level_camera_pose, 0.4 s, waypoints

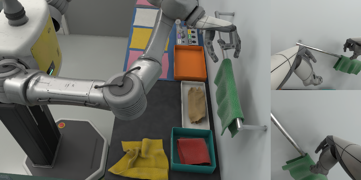R 288 546 600, 28 82 -50, 93 -37 -9, 28, tips 14 20 134, 17 82 135, 7 47 81, -11 43 71. L 225 621 819, 16 49 -86, -98 17 -9, 35, tips 13 -15 134, 16 -86 136, 7 -47 80, -11 -44 72. Base. Camera 1036, 0 77 64, 100 0 0
R572637400528582450593463491028t500500500i500500500m500500500r500500500 L556655455516549414402517491035t500500500i500500500m500500500r500500500 B500500500

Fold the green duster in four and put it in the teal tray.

R575638400503588453599491491028r500500499
